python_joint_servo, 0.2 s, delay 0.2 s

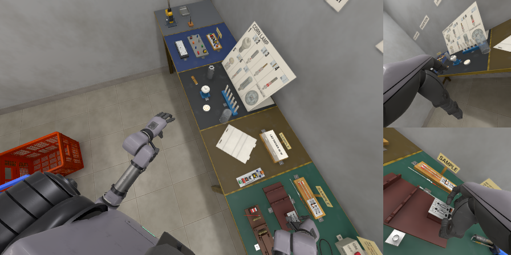R joints -25 28 96 -11 -49 67, 326 -496 46, 2 -2 -100, 72 -70 2, 20, tips 15 22 108, 23 71 110, 5 43 67, -12 41 59, -27 38 54. L joints -29 6 124 1 -38 5, 379 290 160, 34 0 -94, -94 0 -34, 96, tips 15 12 123, 26 -105 124, 5 -106 125, -16 -106 122, -40 -102 103. Torso joints 598. Base. Camera 208 29 885, 31 19 -93, 52 -85 0
right.servo_j([-0.434, 0.484, 1.680, -0.185, -0.857, 1.165])
right.gripper.move(0.020)
right.move_thumb(0.015, 0.022, 0.108)
right.move_index(0.023, 0.071, 0.110)
right.move_middle(0.005, 0.043, 0.067)
right.move_ring(-0.012, 0.041, 0.059)
right.move_little(-0.027, 0.038, 0.054)
left.servo_j([-0.503, 0.103, 2.164, 0.013, -0.664, 0.090])
left.gripper.move(0.096)
left.move_thumb(0.015, 0.012, 0.123)
left.move_index(0.026, -0.105, 0.124)
left.move_middle(0.005, -0.106, 0.125)
left.move_ring(-0.016, -0.106, 0.122)
left.move_little(-0.040, -0.102, 0.103)
torso.move(0.598)
base.move(0.000, 0.000, 0.000)

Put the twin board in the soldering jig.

right.servo_j([-0.458, 0.508, 1.708, -0.160, -0.848, 1.133])
right.gripper.move(0.006)
right.move_thumb(0.016, 0.025, 0.108)
right.move_index(0.023, 0.067, 0.108)
right.move_ring(-0.011, 0.041, 0.059)
left.servo_j([-0.504, 0.100, 2.164, 0.012, -0.664, 0.088])
